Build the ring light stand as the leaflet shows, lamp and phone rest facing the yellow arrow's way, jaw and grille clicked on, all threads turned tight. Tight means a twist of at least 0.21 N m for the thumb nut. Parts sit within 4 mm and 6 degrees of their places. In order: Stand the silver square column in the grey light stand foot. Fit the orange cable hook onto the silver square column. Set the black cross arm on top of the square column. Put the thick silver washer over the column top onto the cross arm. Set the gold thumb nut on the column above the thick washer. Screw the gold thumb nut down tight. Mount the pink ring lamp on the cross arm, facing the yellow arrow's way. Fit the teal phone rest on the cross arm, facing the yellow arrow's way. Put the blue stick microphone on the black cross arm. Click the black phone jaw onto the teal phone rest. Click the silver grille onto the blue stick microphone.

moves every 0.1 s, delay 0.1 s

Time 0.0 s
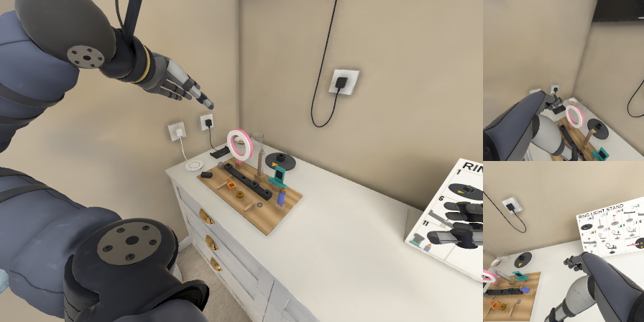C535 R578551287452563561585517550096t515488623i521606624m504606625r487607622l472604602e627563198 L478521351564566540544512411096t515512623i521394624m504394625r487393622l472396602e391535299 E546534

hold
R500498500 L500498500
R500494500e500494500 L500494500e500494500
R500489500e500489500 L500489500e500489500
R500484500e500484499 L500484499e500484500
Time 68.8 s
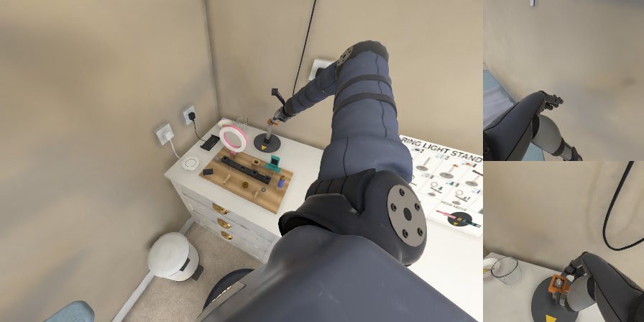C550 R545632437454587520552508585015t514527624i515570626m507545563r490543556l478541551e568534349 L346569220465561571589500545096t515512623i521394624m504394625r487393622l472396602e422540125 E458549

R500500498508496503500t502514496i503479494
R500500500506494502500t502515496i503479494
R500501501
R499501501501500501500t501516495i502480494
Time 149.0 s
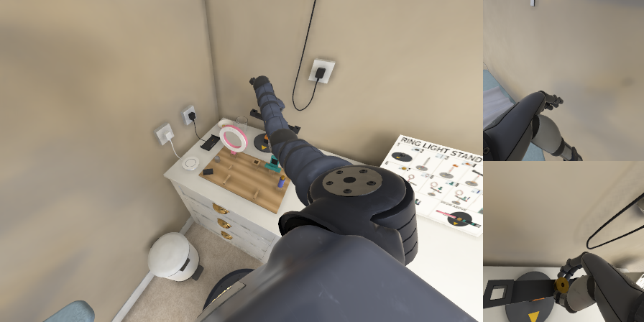C550 R544626439497600501591502542023t515528624i524565625m506567625r490542556l478541551e535587348 L346569220465561571589500545096t515512623i521394624m504394625r487393622l472396602e421540125 E458549

R500500500499514500500t500508498m500495499
R500500500499502500500t500503500i500499500m500498500
R500500499500491500500t500499500i500501500m500501500r500499500
R500500499500480500500t500498500i500502500m500502500
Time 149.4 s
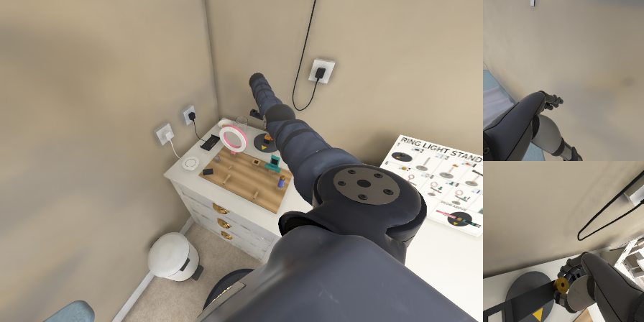C550 R544626439498600500598502522024t515527624i524565625m506567625r490543556l478542551e531573353 L346569220465561571589500545096t515512623i521394624m504394625r487393622l472396602e422540125 E458549

R501500499500472500500t500497500i500503500m500503500
R501500499501470500500
R501500499501464500500m500501500
R500500500501454500500i500501500
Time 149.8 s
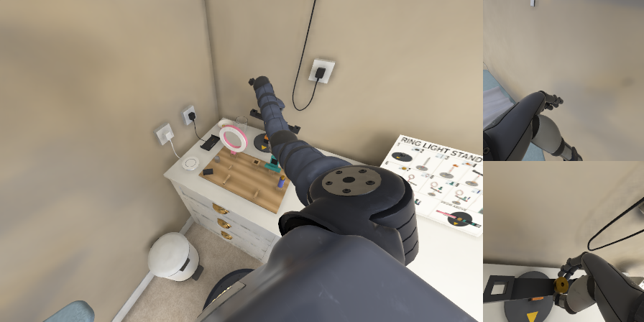C550 R543626439498600500583501556030t515524625i524568625m506570626r490542556l478542551e537592346 L346569220465561571589500545096t515512623i521394624m504394625r487393622l472396602e421540125 E458549

R501500500501448501500r500500501l500499501
R501500500502446501500r500499503
R501499500502446501500i500501500r500499504l501498504
R501499500501446501500r500497504l500499504
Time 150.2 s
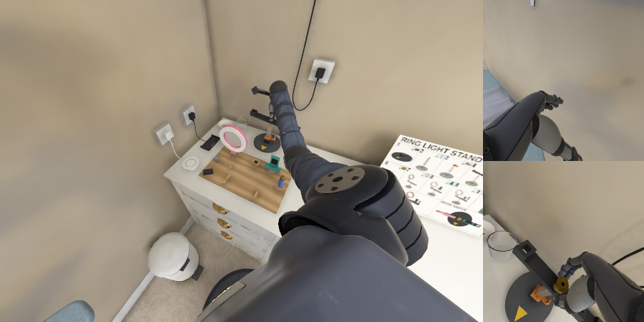C550 R543627439498600500521500598031t515524625i524569625m506570626r490542557l478541552e551602339 L346569220465561571589500545096t515512623i521394624m504394625r487393622l472396602e421540125 E458549

R501500501501448501500r500499506l501499505
R500500501502451501500l501499504e517469516
R500499501502457501500t500505500i500495500m500495500r500501504l501499504
R502499501501471501500
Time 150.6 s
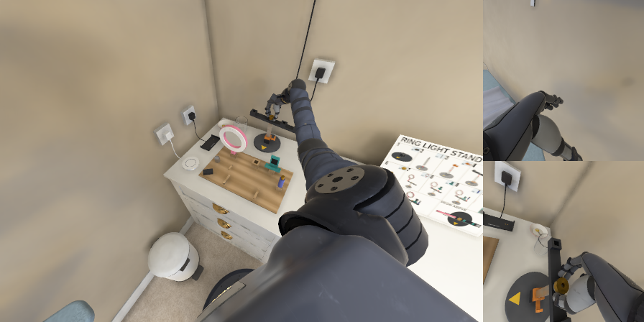C550 R543627439499600501444499583032t515524625i524570625m506570626r490540564l479540558e561593343 L346569220465561571589500545096t515512623i521394624m504394625r487393622l472396602e421540125 E458549

R501499500500486501500t500502500i499500500m500499500l500500501
R500500499499500501500t500505498i500500499m500499498l500500499
R500500500499513501500t500510497i500498499m500497498r500500497l500500497
R500500500499529500500t500511497i500496499m500495498l501500497e504530483
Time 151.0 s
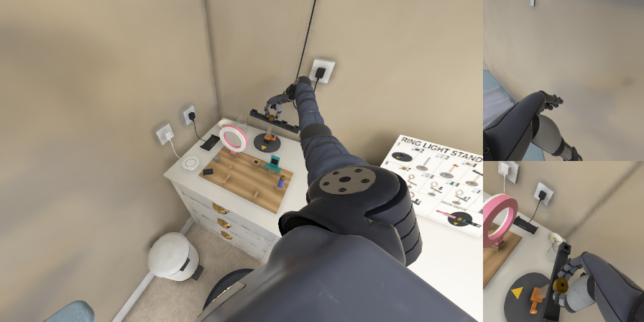C550 R544626439497600500425498566027t516526625i523568625m506568626r490540566l479539560e560585347 L346569220465561571589500545096t515512623i521394624m504394625r487393622l472396602e422540125 E458549

R500500499499541500500t501509498r500500497e493538480
R500500499499548500500t502509498i499494499m500494499r500500497l501501498
R499500500499552500500l501501498
R499500500499553499500r500500497l500500498
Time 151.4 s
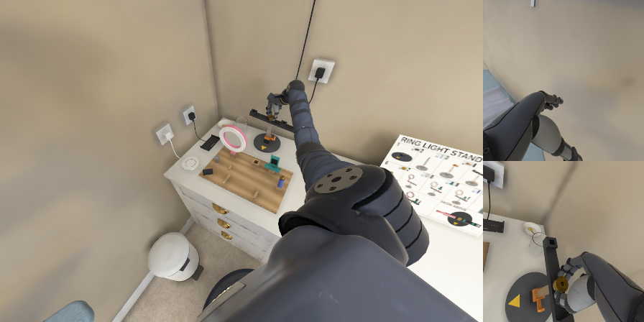C550 R544627439497600500473499596024t514528624i524567625m506567625r490540562l479539556e558599340 L346569220465561571589500545096t515512623i521394624m504394625r487393622l472396602e421540125 E458549

R499500500498554499500t503510498r500500497l500500498
R499500501498555500500
R499500501498554500500r500501497l500501498
R499500500498546499500
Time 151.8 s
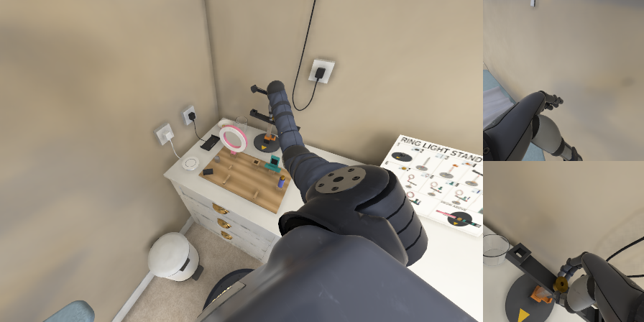C550 R544627439497600501552501585024t515528624i524567625m506566625r490540559l479540553e546600341 L346569220465561571589500545096t515512623i521394624m504394625r487393622l472396602e421540125 E458549

R499500500498537499500
R500500500498532499500m500496499r500501499l500501499
R500500500499528499500
R499500500499521499500
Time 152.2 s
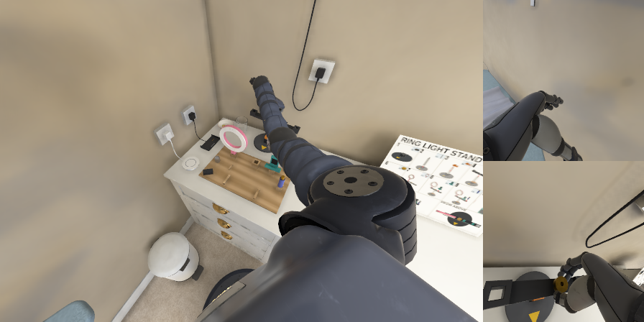C550 R544627439497600501589502545024t515528624i524567625m506566625r490541557l478541552e534586349 L346569220465561571589500545096t515512623i521394624m504394625r487393622l472396602e422540125 E458549

R500499499499513500500r499501499
hold
hold
R500500500500500500500
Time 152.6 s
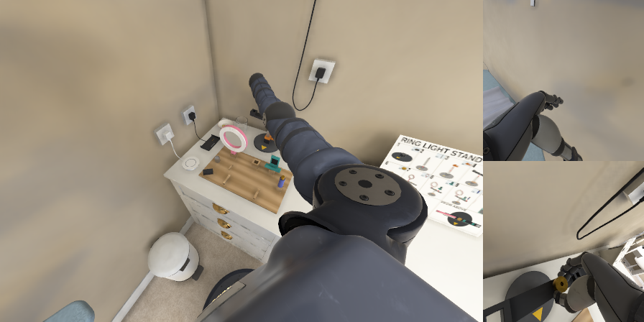C550 R544626439498600500598502519024t515528624i524567625m507566625r490542556l478542551e530570354 L346569220465561571589500545096t515512623i521394624m504394625r487393622l472396602e422540125 E458549

hold
hold
R500500501500495500500t501506499i499497499m500498499
R500500501500488500500t500501500i500499500m500499500
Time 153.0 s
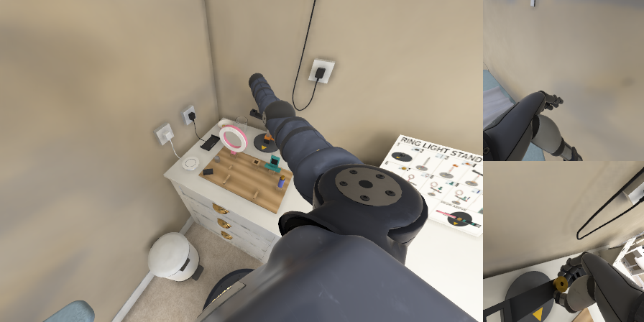C550 R543627439498600500598502519024t515528624i524567625m507566625r489542556l478542551e530569354 L346569220465561571589500545096t515512623i521394624m504394625r487393622l472396602e421540125 E458549

R500500500500480500500t500499500i500501500m500501500
R501500499501473500500t499498500i500503500m500503500
R501500498501469500500t499498500m500504500
R501500499501464500500
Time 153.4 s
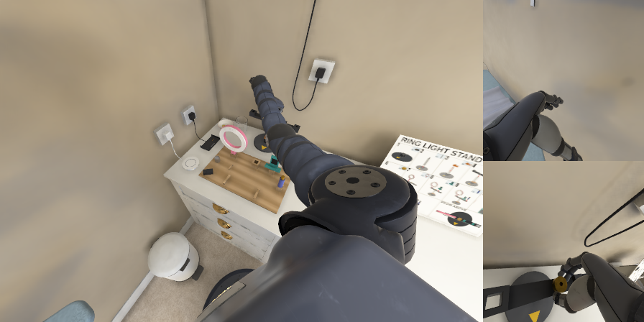C550 R543627439498600500589501546028t516525625i524569625m507568625r489542556l478542551e534588348 L346569220465561571589500545096t515512623i521394624m504394625r487393622l472396602e421540125 E458549

R500500500501455501500t500499500i500499500r500500501
R500500500501448500500t500499500i500499500r500498502l500499501
R501499500501446500500i500500501r500498506l500500503
R501499500501446500500i500501500l500500503
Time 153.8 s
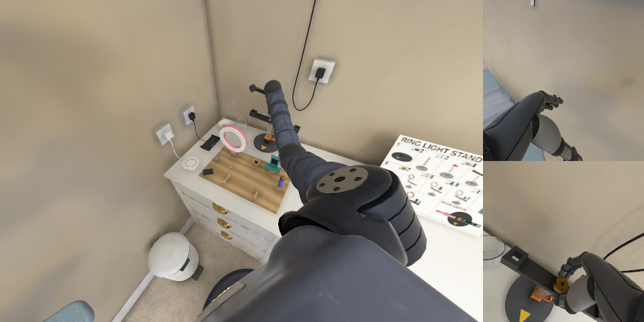C550 R543627439499600500541501591031t515524625i524570625m506570625r490542557l478541552e547601340 L346569220465561571589500545096t515512623i521394624m504394625r487393622l472396602e421540125 E458549

R501499501501446501500l500500503
R501500501501447501500r500500503
R501500501501449501500l501498503
R500499501501457501500t500505500i500495500m500495500r500500504l501498504
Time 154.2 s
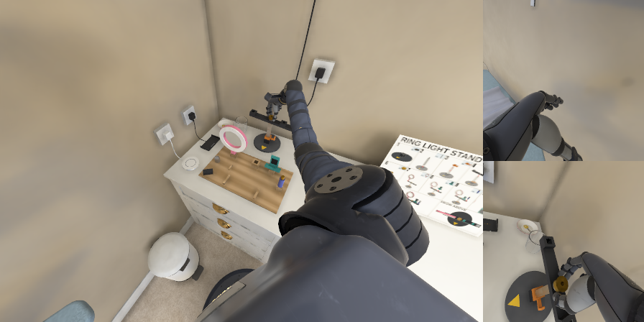C550 R544627439499600500460500592032t515524625i524570625m506571625r490540562l478541555e558597341 L346569220465561571589500545096t515512623i521394624m504394625r487393622l472396602e421540125 E458549

R500499500501471502500
R500499499500487501500i500495500m500495500
R501499500500501500500t500504499i499500500m500499499
R500500500499515500500t500508497i499498499m500498498r500500498l501500498
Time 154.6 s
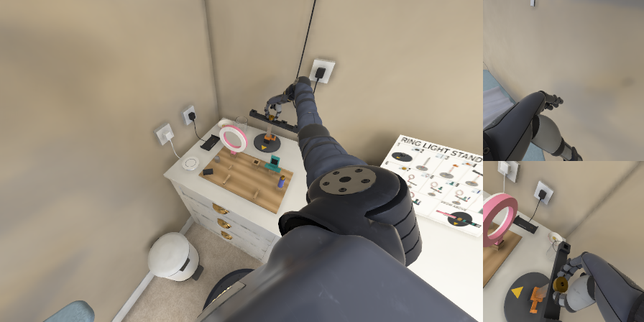C550 R544626439498600501424498565026t516526625i524567626m506567626r490540566l478539559e558585348 L346569220465561571589500545096t515512623i521394624m504394625r487393622l472396602e421540125 E458549

R499500500499532500500t500512497i499496499m500496498r500500497e499534483
R500500500499543500500l501501497
R500500499499550500500i500496499m499493498r500500497e488530483
R500500499499553500500t502509498r500500497l501500498
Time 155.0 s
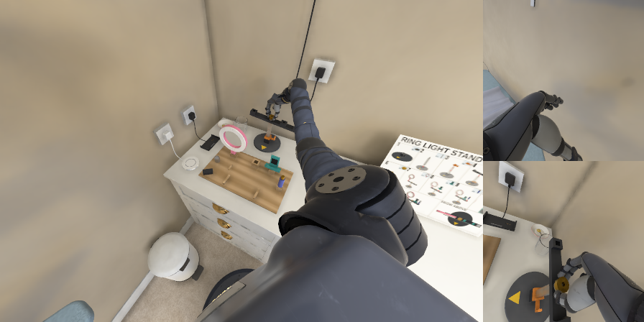C550 R543626439498600500458499591024t515529624i523566625m507568625r490540564l479539557e558596342 L346569220465561571589500545096t515512623i521394624m504394625r487393622l472396602e421540125 E458549

R499500500499554500500r500500497l500500498
R499501501499554500500r500500497l500500498
R499500500499554499500
R500500500498553499500m500493498r500501497l500501498
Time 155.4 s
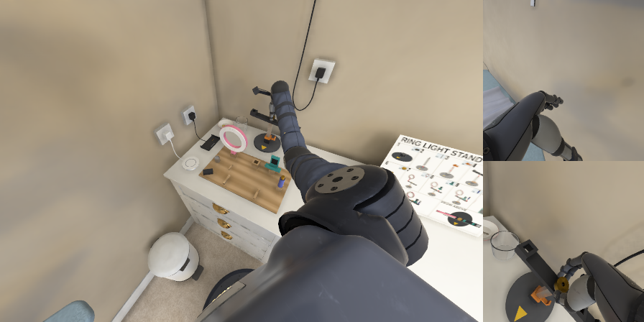C550 R544627439497600500537501593023t515529624i524566625m506568625r490540560l479540554e547601340 L346569220465561571589500545096t515512623i521394624m504394625r487393622l472396602e421540125 E458549

R499500500499545499500
R500500500499536499500
R500500500499532500500t500508498m500494498r500501498l500501498
R500500500499527500500t500506499i499498500m500495499
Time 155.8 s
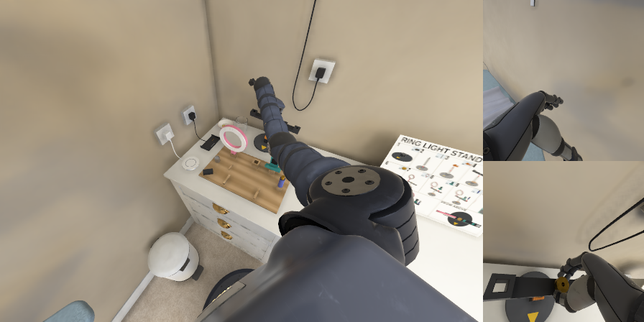C550 R544627439498600501588502548023t516528624i524566625m506568625r490541558l478541552e534590347 L346569220465561571589500545096t515512623i521394624m504394625r487393622l472396602e422540125 E458549

R500500500499519500500r500501499l500501499
Rt500503499i500499500m500498499
R500500499500496500500t501501500i501500500m500500499r500499501l500499501
R500500499500485500500t501499500i500502500m500501500r500499501l500499501
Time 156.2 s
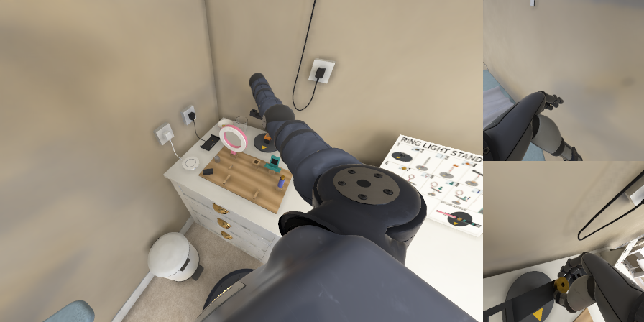C550 R543626439498600500598502521024t515528624i523566625m506568626r490542556l478542551e530572353 L346569220465561571589500545096t515512623i521394624m504394625r487393622l472396602e422540125 E458549

R501500499500476500500t500498500i500503500m500503500
R501500499501470500500e520543483
R501500499501467500500
R501500500501459500500t500499500
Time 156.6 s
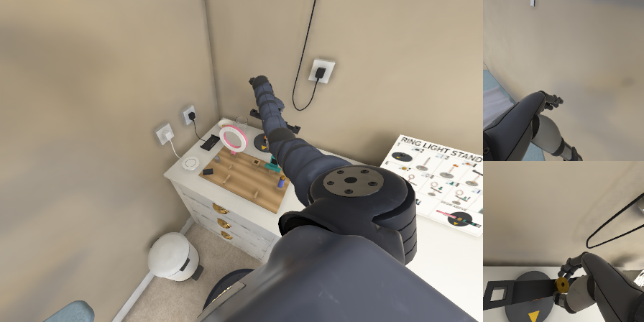C550 R543626439498600500586502552029t516525624i524569625m506571625r490541557l478541552e535591347 L346569220465561571589500545096t515512623i521394624m504394625r487393622l472396602e421540125 E458549

R500501500501451500500m500499500
R501500500501447500500r500500502l501499503
R501500500501446500500t500499500i500501500r500501505
R501500500501446501500r500499505
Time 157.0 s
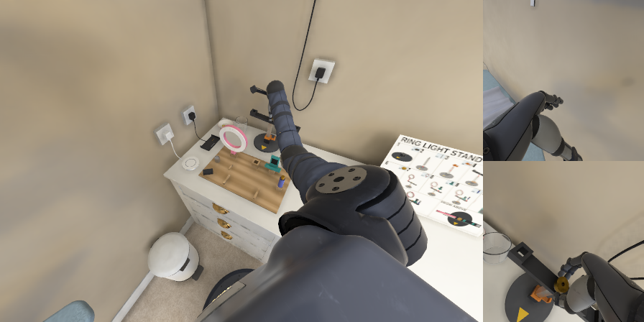C550 R543627439499600500531501595030t516525624i524569625m506570625r490541558l478541552e548601340 L346569220465561571589500545096t515512623i521394624m504394625r487393622l472396602e421540125 E458549

R501500501501447501500l501498503
R501499501501449501500r500499503l501498503
R500499500501452501500t500502500i500498500m500498500r500500504l500500504e512463519
R500499500501463502500i500499500m500499500
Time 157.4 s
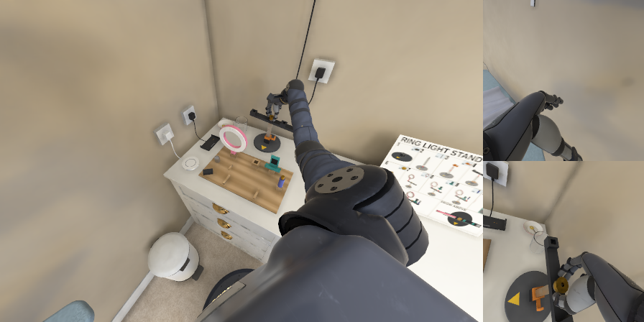C550 R544627439500600500452500588031t515524624i524570625m506570625r490540563l479538557e558595342 L346569220465561571589500545096t515512623i521394624m504394625r487393622l472396602e421540125 E458549

R501499500501478502500t500507499i499497499m500497499r500501500l500501501
R500500500500494501500t499504500i500496500m500496500r500501500l500500501
R500500500499507500500t500503499i500498499m500498499
R500500500499522500500t500507498i500497499m500496498r500500498l500500498
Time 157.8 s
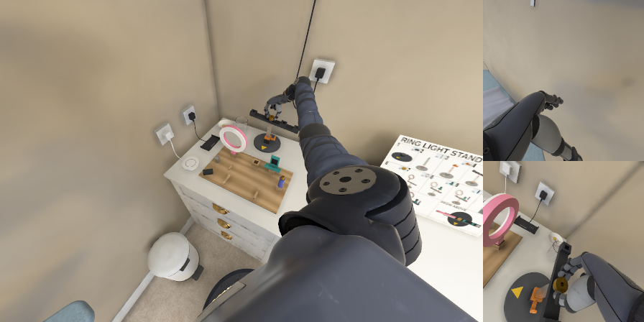C550 R544627439498600501424498565026t515527624i524568625m506568625r490541565l479539559e559584347 L346569220465561571589500545096t515512623i521394624m504394625r487393622l472396602e421540125 E458549

R500501499499537500500t501511497i499496499m500495498r500500497l501500497e495538481
R500501499499546500500
R500500500499551500500t502510498r500500497l501501497
R499501500499554500500r500500497e477517493
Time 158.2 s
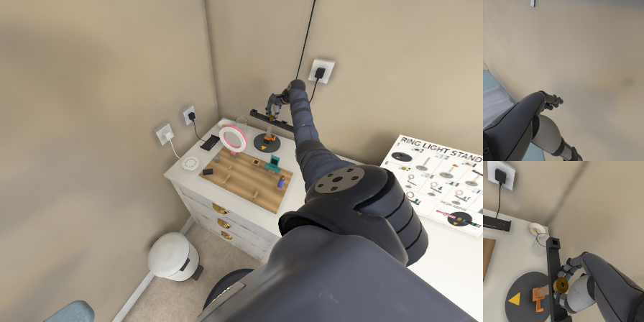C550 R543627439498600500456499590025t515528624i524567625m506568625r490541563l479539557e557598341 L346569220465561571589500545096t515512623i521394624m504394625r487393622l472396602e421540125 E458549

R499501500499555500500m500494498l500500498
R499501500498554499500r500500497l500500498
R500501501498554499500
R499500501498550499500r500501497l500501498
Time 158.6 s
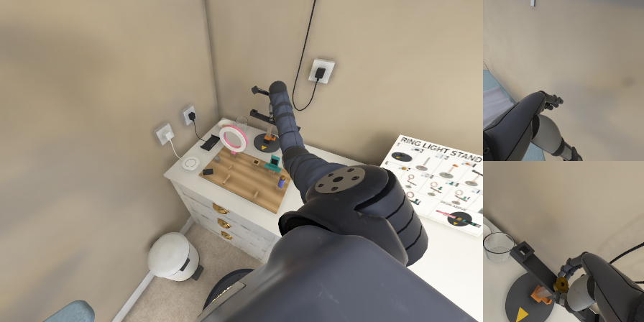C550 R544627439497600500545501589024t515528624i524567625m506568625r490541560l479540554e546601340 L346569220465561571589500545096t515512623i521394624m504394625r487393622l472396602e421540125 E458549

R499500500499540499500
R499500500499533499500
R500500500498530500500t502510498r499501499l500501499
R500500500499524500500
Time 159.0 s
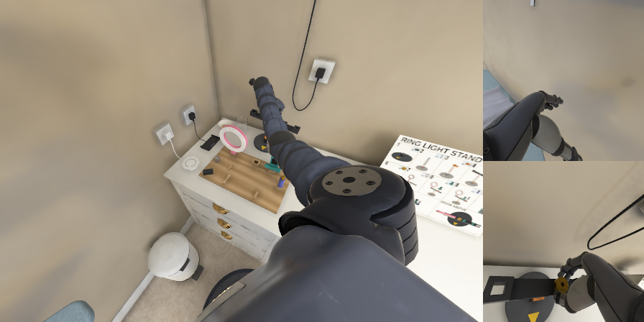C550 R544627439498600501587501550024t515528624i524567625m506568625r491541557l479541552e534588348 L346569220465561571589500545096t515512623i521394624m504394625r487393622l472396602e422540125 E458549

R501500500499517500500
R500500499499509500500
R500500498500503500500
hold
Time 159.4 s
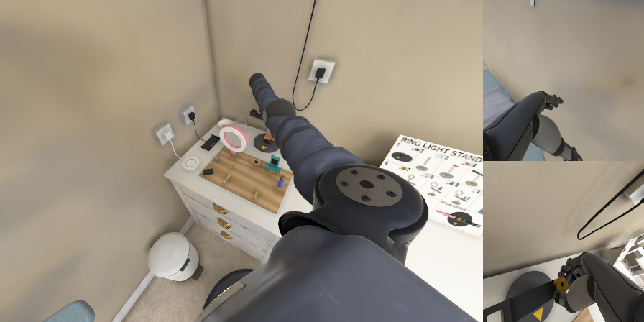C550 R543627439498600500598502519024t516528624i524567625m506568625r490542557l478542551e530568354 L346569220465561571589500545096t515512623i521394624m504394625r487393622l472396602e421540125 E458549

hold
hold
R500500500500494500500t501507498m500496499r500501499
R500500500500488500500t500502500i500499500m500499500
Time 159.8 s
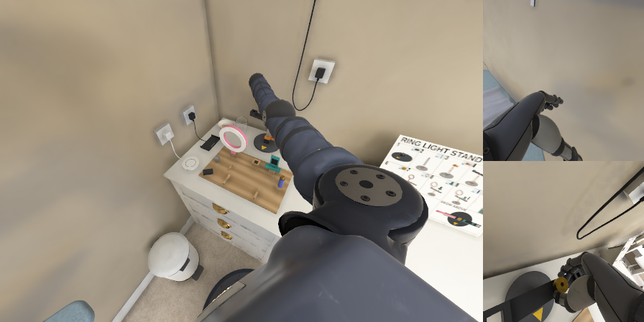C550 R543627439498600501598502518024t516528624i524567625m506568625r490542557l478542551e530569354 L346569220465561571589500545096t515512623i521394624m504394625r487393622l472396602e421540125 E458549

R500501500500480500500t499499500i500501500m500501500r500499500
R500501500501473500500t499498500i500502500m500502500r500499500
R501500499501470499500t499498500i500503500m500503500
R501499499501466500500
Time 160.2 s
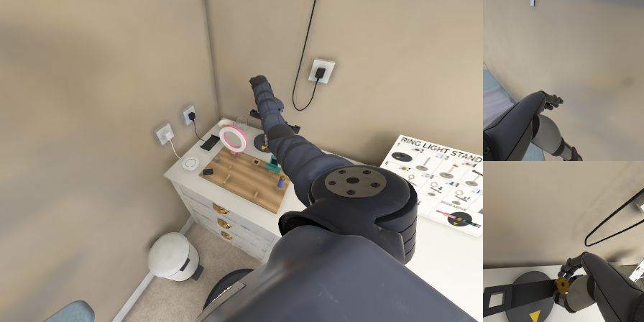C550 R543627439498600500589502546027t516526624i524568625m507569625r490542556l478542551e534589348 L346569220465561571589500545096t515512623i521394624m504394625r487393622l472396602e421540125 E458549

R501500500501456500500t500499500i500501500m500501500
R501500500501449500500t500498500m500499500r500499504l500499501
R501500500501446500500m500499500l500498505
R501499500501446500500r500499507l500499504
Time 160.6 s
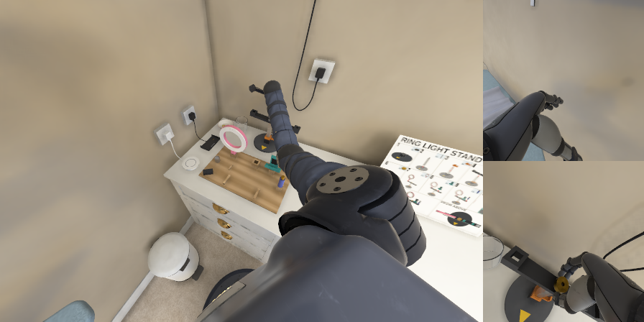C550 R543627439499600500543501590031t516525624i524570625m507571625r490541557l478541551e545601340 L346569220465561571589500545096t515512623i521394624m504394625r487393622l472396602e421540125 E458549

R501499500501446501500t499499500
R501500501501447501500r500500504l500500502
R500500501501449501500r500500502
R500499500501455501500t500505500i500496500m500495500r500500502l501499504
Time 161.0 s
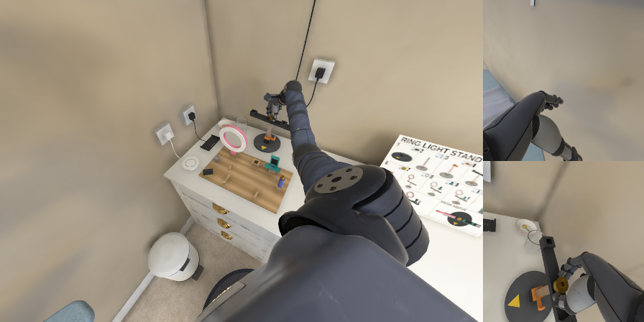C550 R544627439499600500462500593032t515523624i524570625m507570625r490540564l478540556e557598341 L346569220465561571589500545096t515512623i521394624m504394625r487393622l472396602e421540125 E458549

R500499500501470501500
R500500500500485501500t500505500i500496500
R500500500500500501500t500504499i500500499m500500499
R500500499500514501500t500508498i499498499m500498499r500500497l500500498
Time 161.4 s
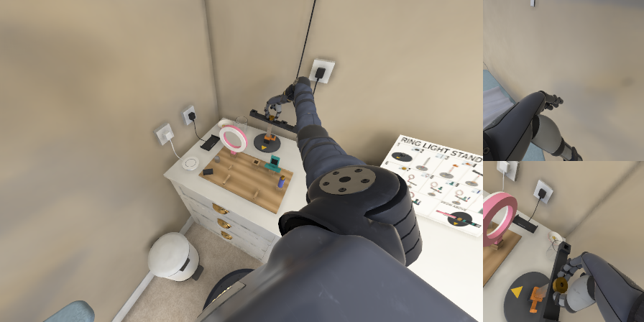C550 R544627439499600501425498566026t515526625i524567625m506567625r490540566l479539559e558585348 L346569220465561571589500545096t515512623i521394624m504394625r487393622l472396602e421540125 E458549

R500500499499530500500t501511497i499496499m500496498l501500497e500533483
R500500500499542500500i499495499r500500497
R500500500499549500500t502510498i499493499m499494499r500500497l501501497e488530484
R499500500499553500500r500500497
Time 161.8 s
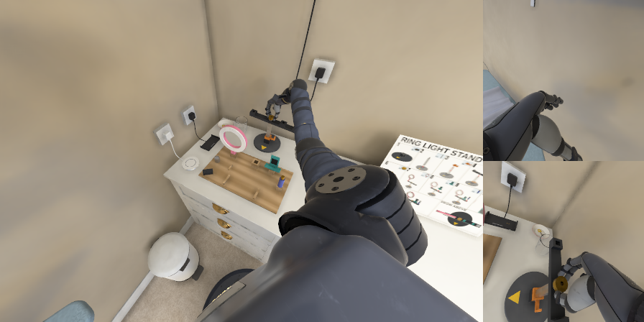C550 R544627439498600501448499586024t514528624i524568625m507567625r490540563l479539557e557597341 L346569220465561571589500545096t515512623i521394624m504394625r487393622l472396602e421540125 E458549

R499500500499554500500r500500497l500500498
R499500500498554500500t503510497m500496498r500500497l500500498
R499500501498555500500
R499500501499553499500r500501497l500501498
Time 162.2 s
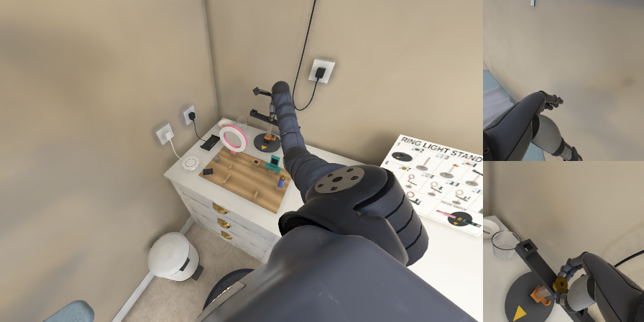C550 R544627439497600500535501594023t514528624i523567625m506565625r490540560l479540554e547602340 L346569220465561571589500545096t515512623i521394624m504394625r487393622l472396602e421540125 E458549

R499500500499545499500
R499499500498536499500
R500500500498531500500m500497499r500501499l500501499
R500500500499527500500
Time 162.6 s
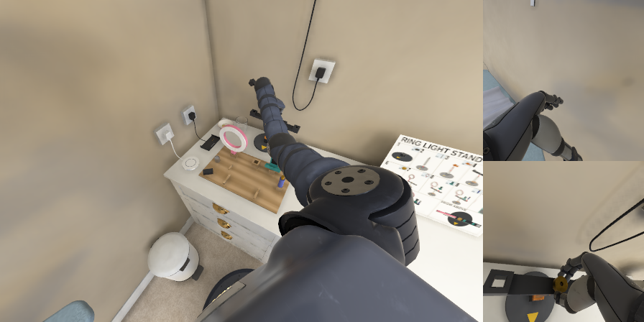C550 R544627439498600501587502549023t515528624i523567625m506565624r490541557l479541552e534590347 L346569220465561571589500545096t515512623i521394624m504394625r487393622l472396602e422540125 E458549

R500499500499520500500
R500499499500513500500r499501499
R501499499500506500500
hold
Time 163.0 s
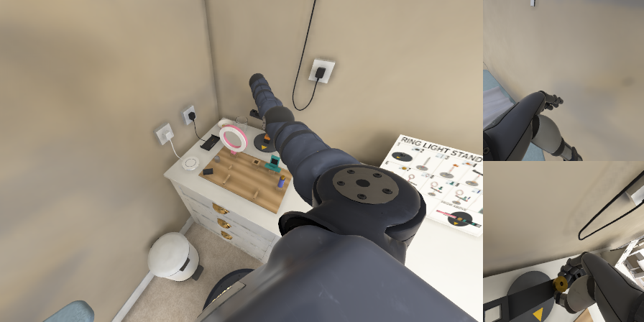C550 R543627439498600500598502521023t515528624i523567625m506565625r490542556l478542551e530572353 L346569220465561571589500545096t515512623i521394624m504394625r487393622l472396602e421540125 E458549

hold
hold
hold
R499500500500495500500t501509498i499495498r500501500
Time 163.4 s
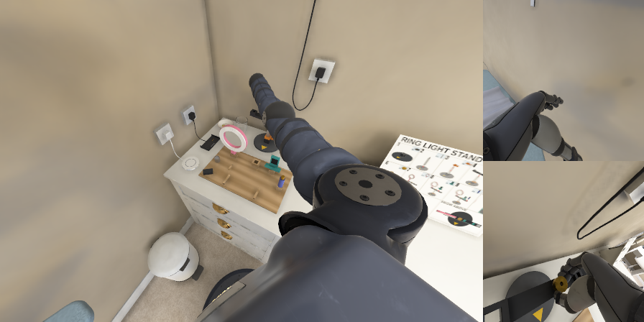C550 R544627439498600501598502518023t515528624i523567625m506565625r490542556l478542551e530570354 L346569220465561571589500545096t515512623i521394624m504394625r487393622l472396602e421540125 E458549

R500500500500489500500t501504500i500498500m500499500
R500500500500481500500t500499500i500501500m500501500r500499500
R501500499500474500500t500498500i500502500m500502500r500499500
R501500499501471500500t499497500i500502500m500503500e520539483
